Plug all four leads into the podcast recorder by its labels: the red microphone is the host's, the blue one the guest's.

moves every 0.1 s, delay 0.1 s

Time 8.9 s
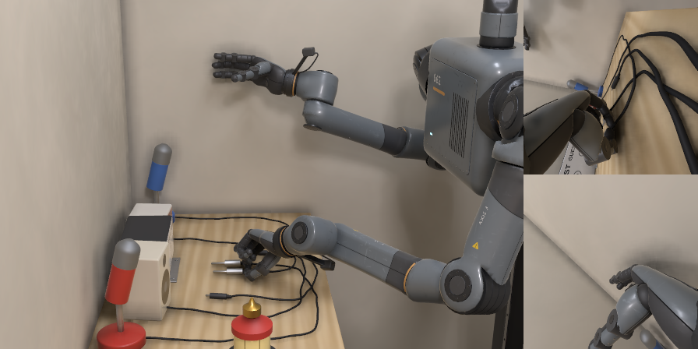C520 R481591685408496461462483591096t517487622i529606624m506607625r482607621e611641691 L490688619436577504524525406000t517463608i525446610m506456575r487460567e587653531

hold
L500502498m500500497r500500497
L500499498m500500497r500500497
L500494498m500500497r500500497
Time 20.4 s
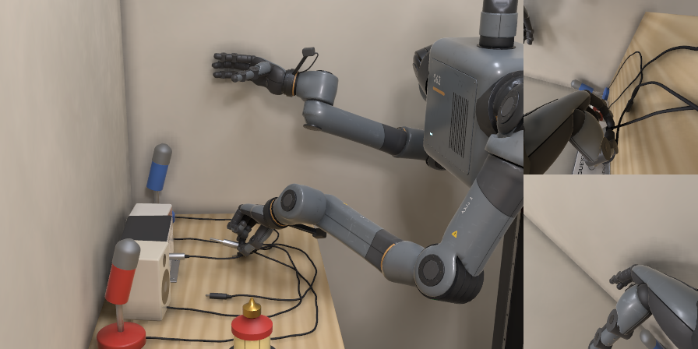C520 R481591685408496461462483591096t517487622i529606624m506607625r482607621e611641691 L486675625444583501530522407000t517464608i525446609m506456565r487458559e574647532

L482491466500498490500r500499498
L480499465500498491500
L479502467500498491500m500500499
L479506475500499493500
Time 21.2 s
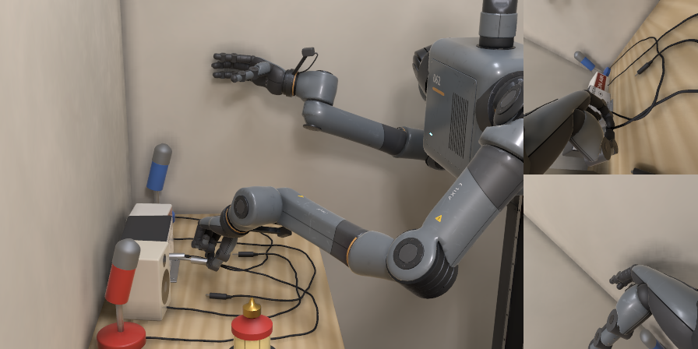C520 R481591685408496461462483591096t517487622i529606624m506607625r482607621e611641691 L471678606461592500537515408000t517464608i525446608m506455563r486457557e562638523

hold
hold
hold
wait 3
L498500500500498497500
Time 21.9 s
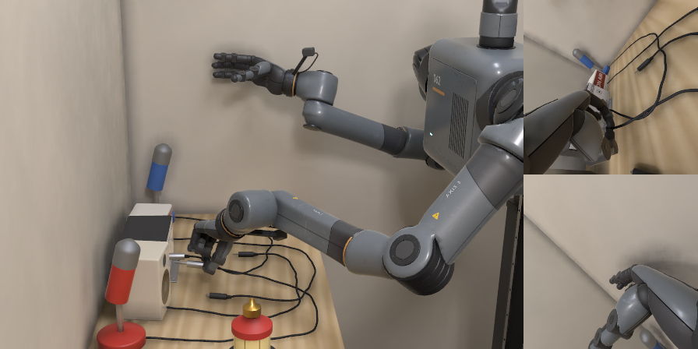C520 R481591685408496461462483591096t517487622i529606624m506607625r482607621e611641691 L470679606461592499537515408000t517464608i525446608m506455563r486457557e561638524

L496501500500496494500
L495500500500495493500
L496500500500496493500
L498500500500498496500
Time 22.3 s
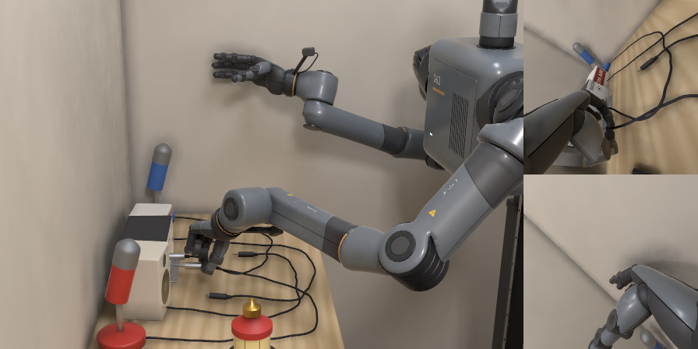C520 R481591685408496461462483591096t517487622i529606624m506607625r482607621e611641691 L469680606469595497544512411000t517464608i525446608m506455563r486457557e559636527

hold
hold
hold
L499499500
L497499500
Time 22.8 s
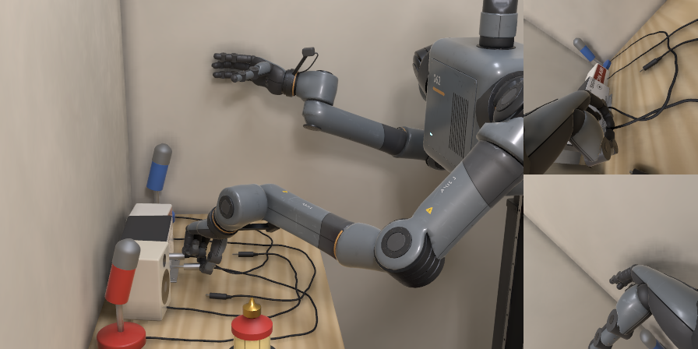C520 R481591685408496461462483591096t517487622i529606624m506607625r482607621e611641691 L468680606471596497545511411000t517464608i525446608m506455563r486457557e558636527

L495499500
L494499500
L493499500
L492499499500500501500
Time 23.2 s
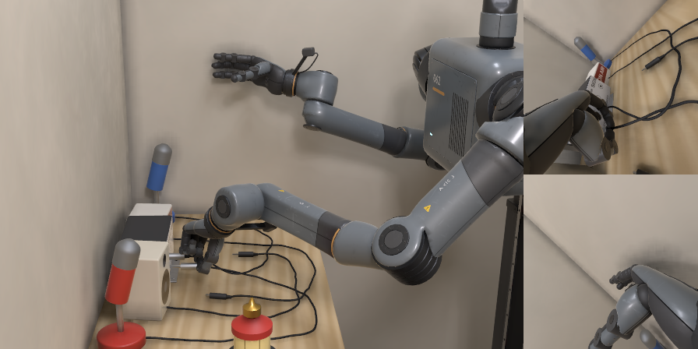C520 R481591685408496461462483591096t517487622i529606624m506607625r482607621e611641691 L466680606471596497545511411000t517464608i525446608m506455563r486457557e557634528

L493500500500501505500
L496500500500503510500
L497499499500505513500t501494497
L496500498500505513500t501492496i499506497
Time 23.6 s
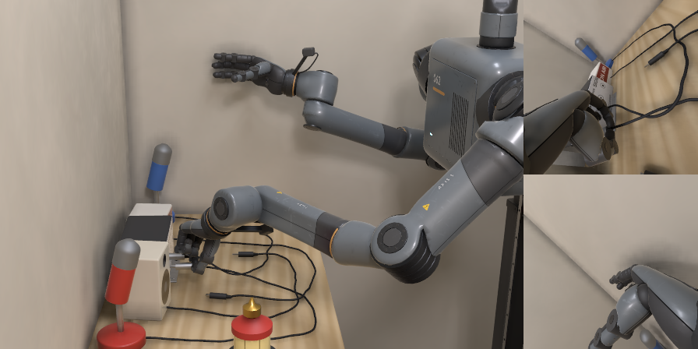C520 R481591685408496461462483591096t517487622i529606624m506607625r482607621e611641691 L464679606462593498541515410000t517464608i525447608m506455563r486457557e558636527

L496500499500505513500t501491496
L496500499499505513500t502490495i500507496
L495499500500503508500t502489494i499508495
L493499500500501503500t502488494i499509495
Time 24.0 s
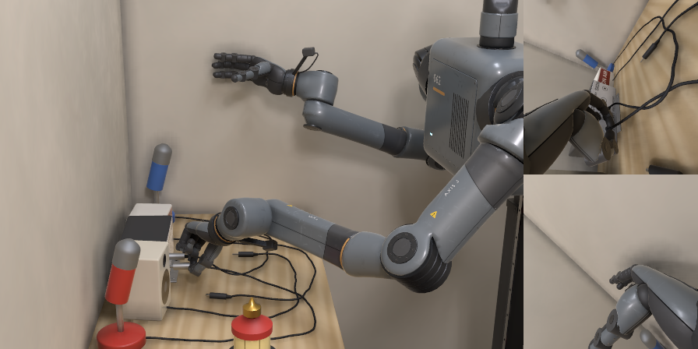C520 R481591685408496461462483591096t517487622i529606624m506607625r482607621e611641691 L462679606446584501531521407000t517465608i525447608m506455563r486457557e561638525

L491498499
L489498498500500501500
L487499498
L485499497
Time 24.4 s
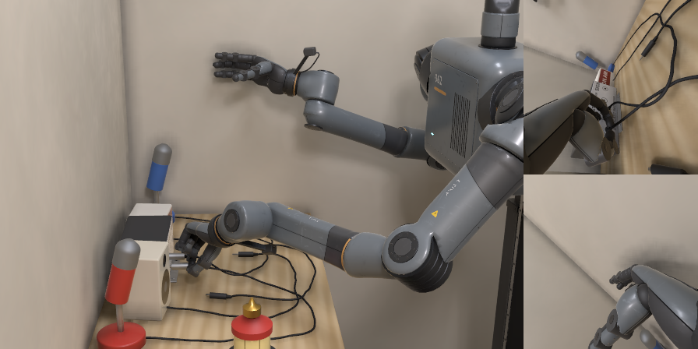C520 R482591685408496461462483591096t517487622i529606624m506607625r482607621e611641691 L461679606446584501531521407000t517465608i524448607m506455563r486457557e560637526

L485500497
L488499497
L494498497
L498498498
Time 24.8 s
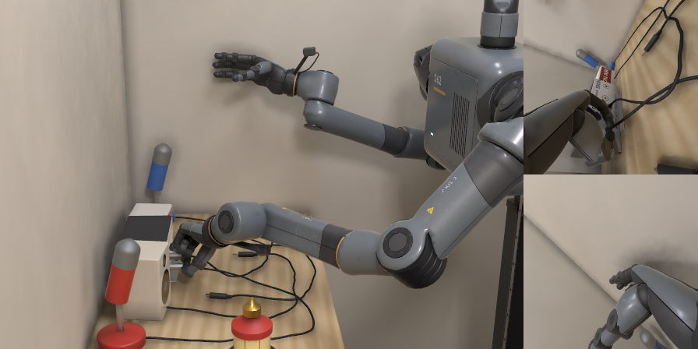C520 R482591685408496461462483591096t517487622i529606624m506607625r482607621e611641691 L459680606446584501531521407000t517465608i524448607m506455563r486457557e559636527

L500498499
L502497499
hold
Lt502487493i499509495
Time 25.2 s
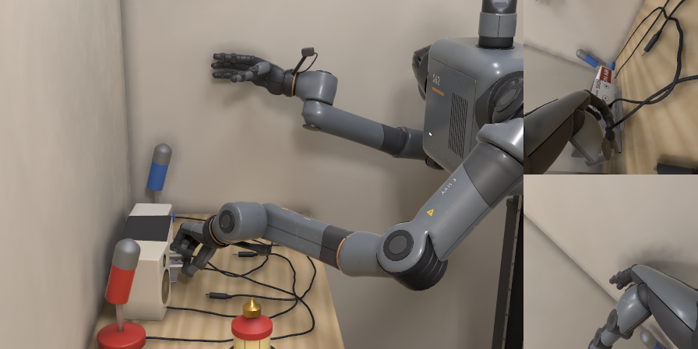C520 R481591685408496461462483591096t517487622i529606624m506607625r482607621e611641691 L459680606446584501531521407000t517465609i524447608m506455563r486457557e560637527

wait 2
Lt502488493i499508495m500500501
Lt502495496i500501498m500501505r500502504
L501498500t501502498i501494500m500501509r500502507
Lt501505499i501491501m500499508r500500507
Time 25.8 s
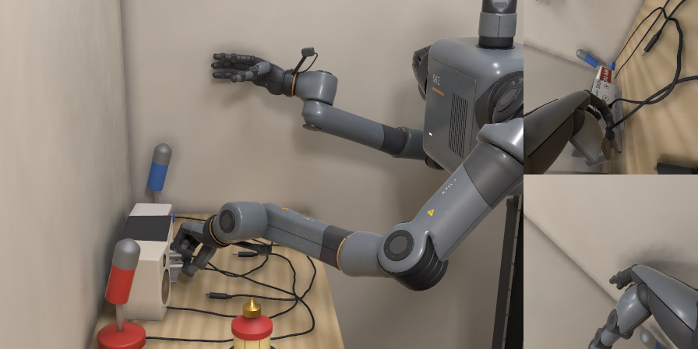C520 R481591685408496461462483591096t517487622i529606624m506607625r482607621e611641691 L459679606445584501531521407000t517465608i525445608m506456568r487459560e560637526

Li501492501m500500506r500500506
Lt500504500m500500504r500501504
Lt500501500i500499500
hold
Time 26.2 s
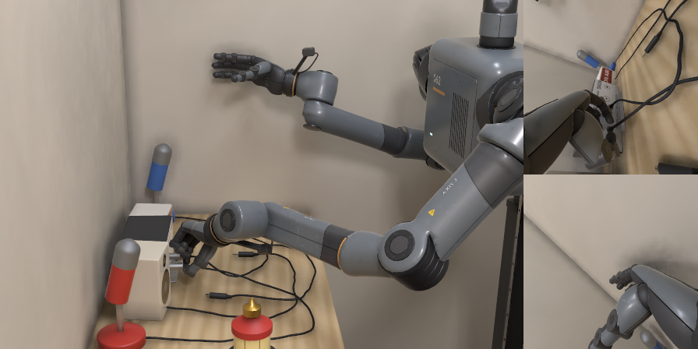C520 R481591685408496461462483591096t517487622i529606624m506607625r482607621e611641691 L459679606445584501531521407006t517469608i525438609m506456574r487460566e560637526

L503496499t500501500i500499500
L507488499
L513483498500501500500
L519484495500502501500
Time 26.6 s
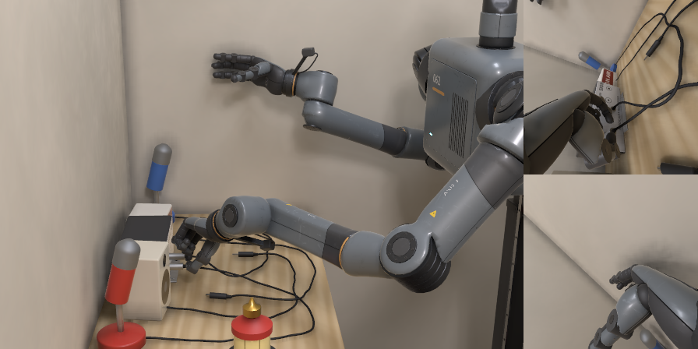C520 R481591685408496461462483591096t517487622i529606624m506607625r482607621e611641691 L462675606445584502530521407007t517470607i525437609m506456575r487460567e561637524

L525491488500505503500
L531501480501509506500
L535508475501511507500
L535509475501511507500
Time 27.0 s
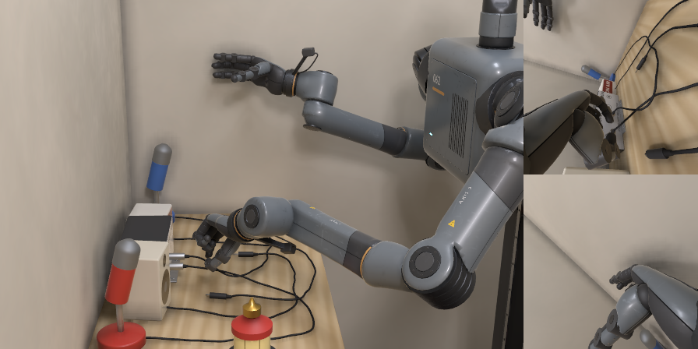C520 R481591685408496461462483591096t517487622i529606624m506607625r482607621e611641691 L475674598439579509518524405007t517470608i525437609m506456575r487460567e570638509

L530508479500509506500
L521507485500507504500
L512505491500505502500
L504502496
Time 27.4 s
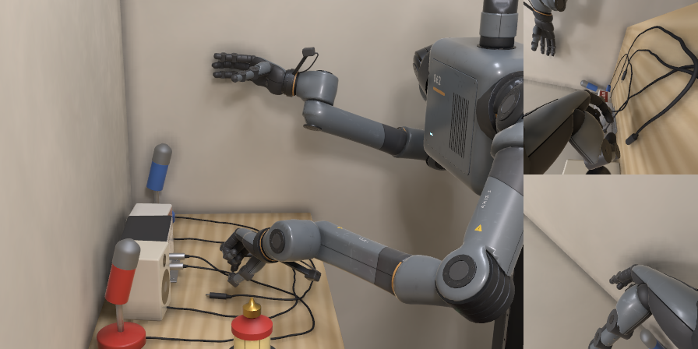C520 R481591685408496461462483591096t517487622i529606624m506607625r482607621e611641691 L485676591435575516505525403007t517470608i525437609m506456575r487460567e577635498

hold
hold
hold
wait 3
L497510501
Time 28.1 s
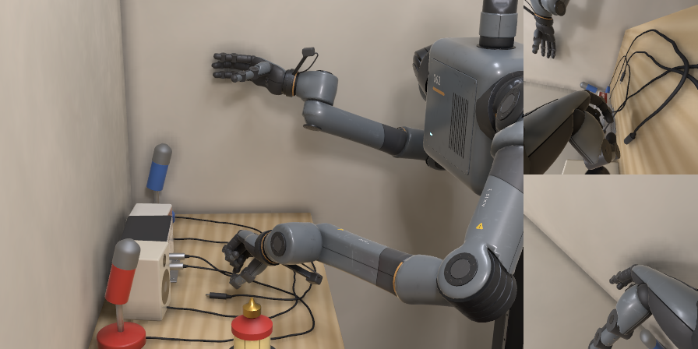C520 R481591685408496461462483591096t517487622i529606624m506607625r482607621e611641691 L485676591436575516505525403007t517470608i525437609m506456575r487460567e577634497

L495520501
L494523501
L495522501
L497518501500499500500
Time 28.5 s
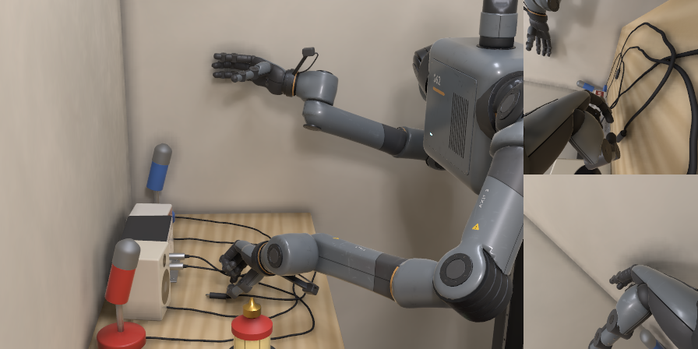C520 R481591685408496461462483591096t517487622i529606624m506607625r482607621e611641691 L483684592436575516505525403007t517470608i525437609m506456575r487460567e575636501

L499513500
L501507499
hold
L500503500
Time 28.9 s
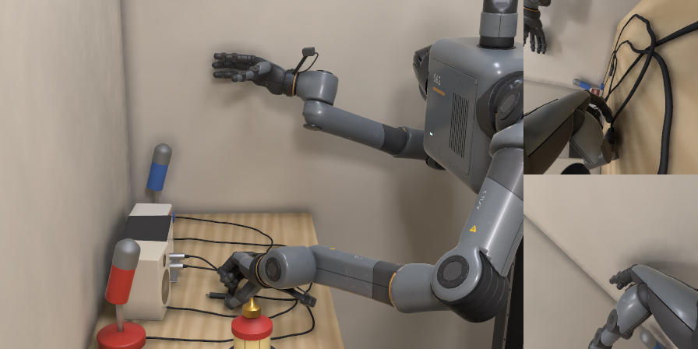C520 R481591685408496461462483591096t517487622i529606624m506607625r482607621e611641691 L482688592435575516506525403007t516469607i525437609m506456575r487460567e576637502

Lt501498501i500503500
Lt501496501i499505500
hold
Li499505500
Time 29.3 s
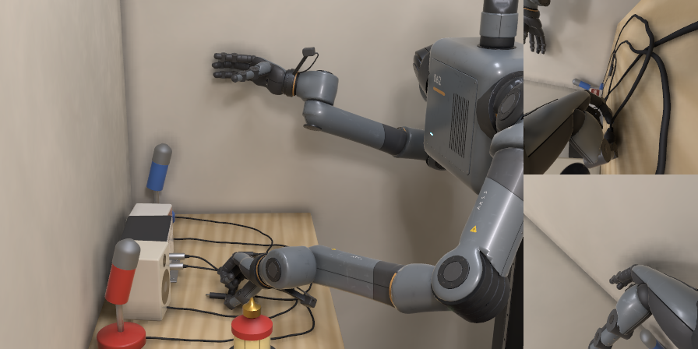C520 R481591684408496461462483591096t517487622i529606624m506607625r482607621e611641691 L482688592435575515506525403003t516467607i525440609m506456575r487460567e576637502

Lt501498500i499505500
L500502499500500500500t501498500i500505500
Lt501497500i500505500
Lt500497500i499505500
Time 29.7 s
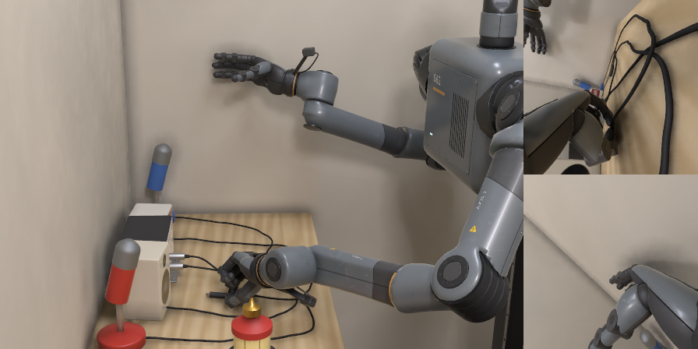C520 R481591685408496461462483591096t517487622i529606624m506607625r482607621e611641691 L482688592435574516505525403000t517464608i525444609m506456575r487460567e576637502

Lt500501500i500501500
Lt501498499i500504498m500500499r500500499
Lt501496498i500505497m500500497r500500497
L500499498
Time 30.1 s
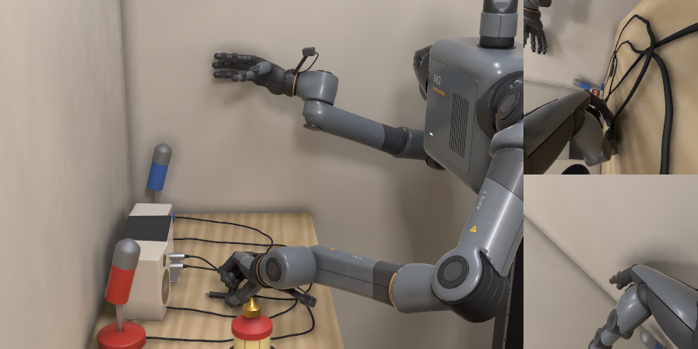C520 R481591685408496461462483591096t517487622i529606624m506607625r482607621e611641691 L482688592435574516505526403000t517464607i525445609m506456574r487460566e576637502

L500495498m500500497r500500497
L500489500t501497499i500504498m500500497r500500497
L500485501t501498499i500503499m500500497r500500497
L500490500m500500497r500499498
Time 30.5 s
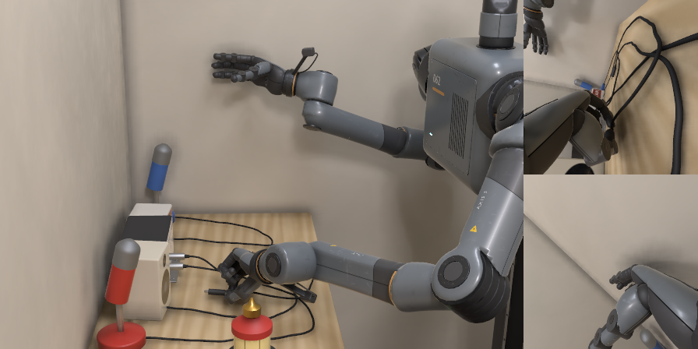C520 R481591684408496461462483591096t517487622i529606624m506607625r482607621e611641691 L482685592435575516506525403000t517464608i525446609m506456570r487460562e576637501

hold
Lt501497499
hold
hold
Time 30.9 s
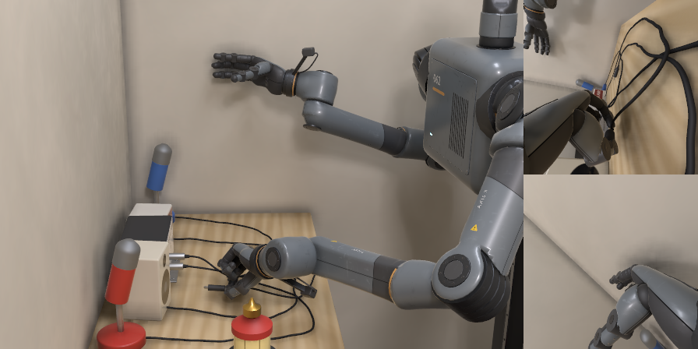C520 R481591685408496461462483591096t517487622i529606624m506607625r482607621e611641691 L482684592435575516506525403000t517464608i525446609m506456568r487459561e576636501

hold
hold
hold
hold
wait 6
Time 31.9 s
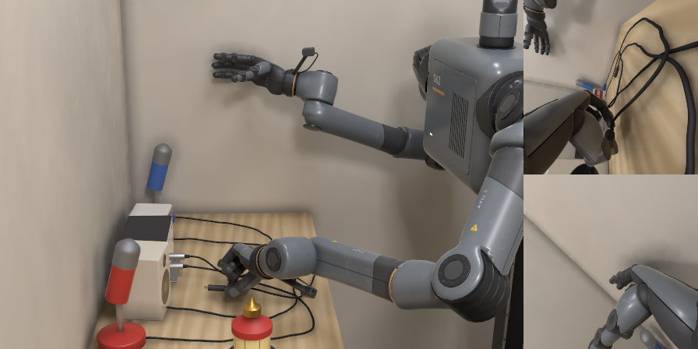C520 R481591685408496461462483591096t517487622i529606624m506607625r482607621e611641691 L482684592435575516506525403000t517464608i525446609m506456568r487459561e576636501

hold
hold
hold
hold
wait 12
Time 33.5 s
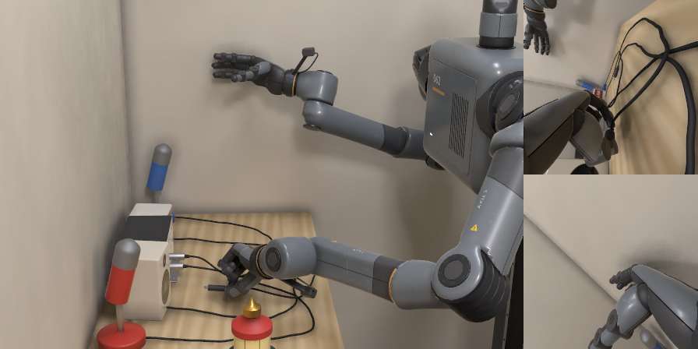C520 R481591685408496461462483591096t517487622i529606624m506607625r482607621e611641691 L482684592435575516506525403000t517464608i525446609m506456568r487459561e576636501

hold
hold
hold
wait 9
L499489505500499500500t501496499i500504498m500500501
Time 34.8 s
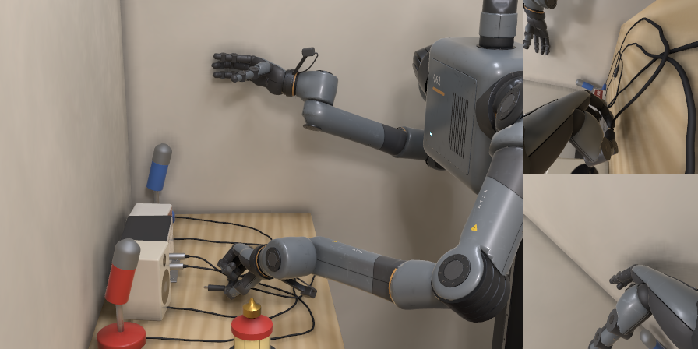C520 R481591685408496461462483591096t517487622i529606624m506607625r482607621e611641691 L482684592435575516506525403000t517464608i525446609m506456568r487459561e576636501

L497478512500498500500t501495498i499505497m500500499r500500499
L496474522500497500500t501494498m500500497r500499498
L494476530500496500500t501494497r500499497
L492484538500496500500m500500497
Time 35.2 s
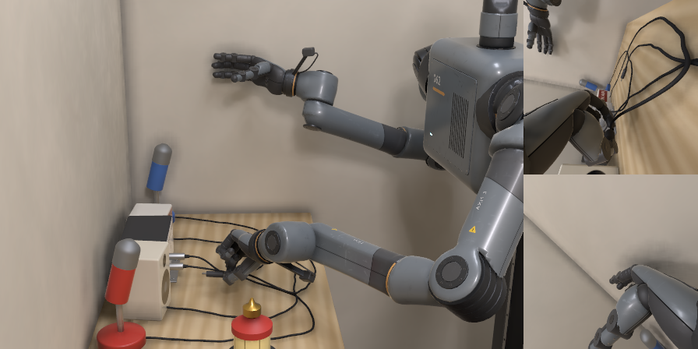C520 R481591684408496461462483591096t517487622i529606624m506607625r482607621e611641691 L481675599435575514509525404000t516464608i525446610m506456566r487458559e574640508

L490493543500497500500m500499498r500499498
L490498545500497500500t502494497i500506496
L491501545500497500500t502493497i499507496
L491502545500498500500t502492496i499508495
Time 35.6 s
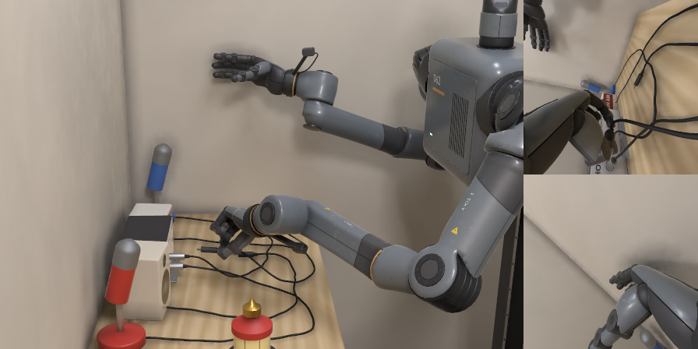C520 R481591685408496461462483591096t517487622i529606624m506607625r482607621e611641691 L477672615435575511513525404000t516463608i525446610m506455564r486457557e571644522

L491501546500498500500t502491495i499509494
L491501545500497500500t503489495i499510494
L490502543500497500500i499511493e489490542
L487506532500498501500e484485530
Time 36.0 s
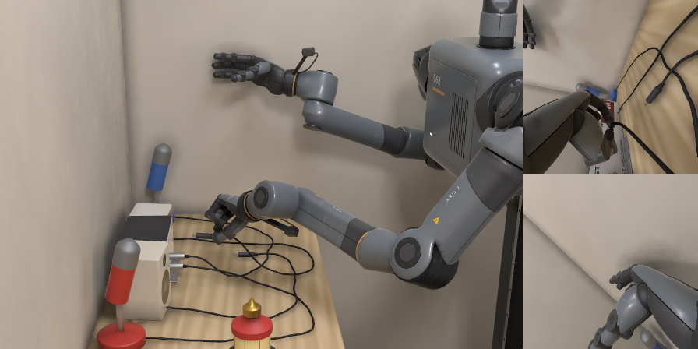C520 R481591685408496461462483591096t517487622i529606624m506607625r482607621e611641691 L473673637435576507518525405000t516463608i524446610m506455564r486457557e566642547

L484510519t503488494e485485520
L484513508500499500500m500500499e487487513
L486512502e489489507
L492507499500499501500e494494503
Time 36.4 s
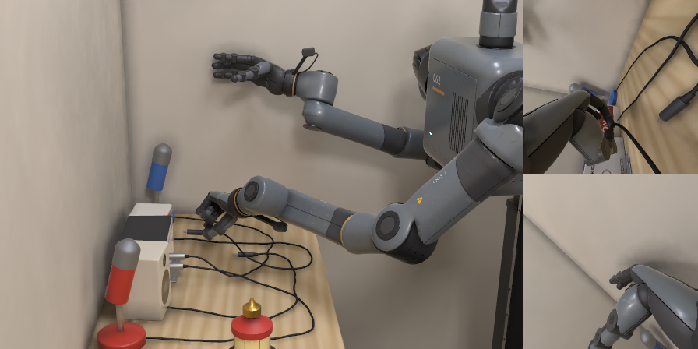C520 R481591685408496461462483591096t517487622i529606624m506607625r482607621e611641691 L466677645434575505520524405000t515461607i524447609m506455563r486457557e560636554

Lt503493497i499508495r500500499
L500500499501500500500t503496499i500505497
hold
Lt503497499m500500501
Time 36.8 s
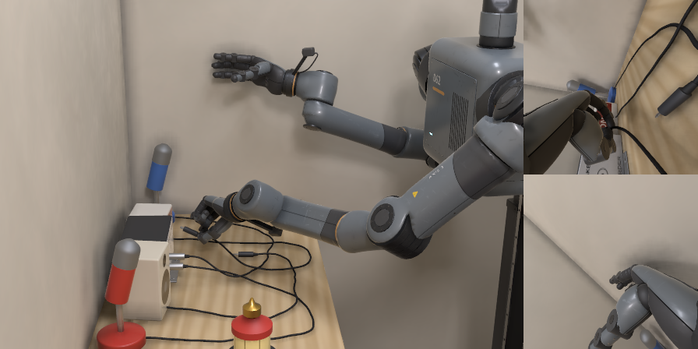C520 R481591685408496461462483591096t517487622i529606624m506607625r482607621e611641691 L465678644434575506520525405000t515461607i524447609m506455563r486457556e559636554

Lm500500502r500501502
hold
hold
Lm500501502r500500501
hold
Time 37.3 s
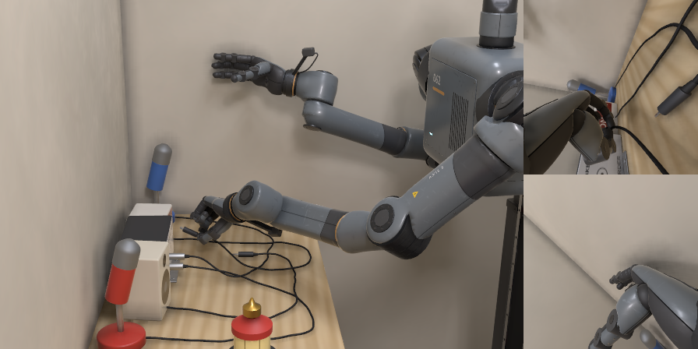C520 R481591685408496461462483591096t517487622i529606624m506607625r482607621e611641691 L465678644434575506520525405000t515461607i524448609m506456566r487458558e559636554

hold
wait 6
L499500500500496495500
L498500500500493490500e490490503
L498499500500491489500r500500501e486486502
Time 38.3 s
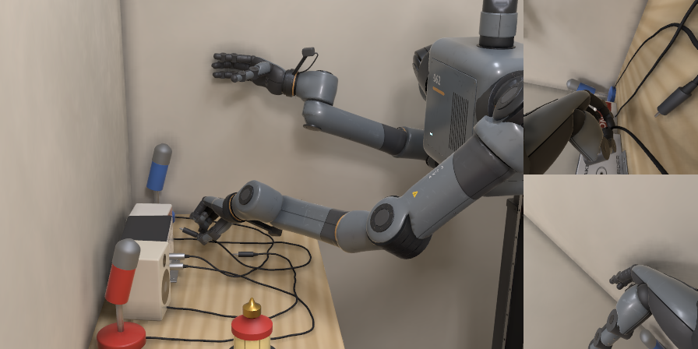C520 R481591685408496461462483591096t517487622i529606624m506607625r482607621e611641691 L465679644438578504525524406000t515461607i524448609m506456566r487458558e557634555

L497500499500491489500e486485503
L497500500501491488500e487485505
L498500500501491488500e488484506
L498499500500491489500e489484507
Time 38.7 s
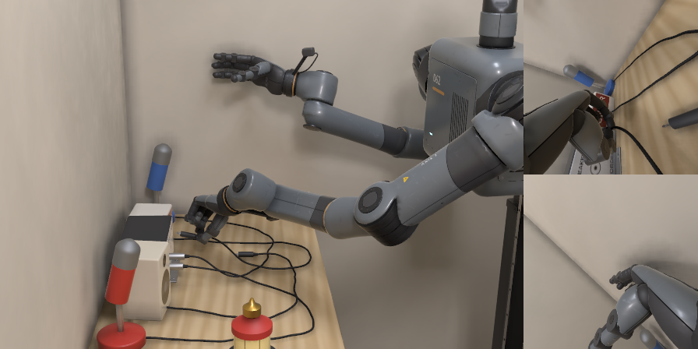C520 R481591685408496461462483591096t517487622i529606624m506607625r482607621e611641691 L464679644452588497541519411000t515461607i524448609m506456566r487458559e552628557

L497499499500492489500
L499500500500495493500e494490505
hold
hold
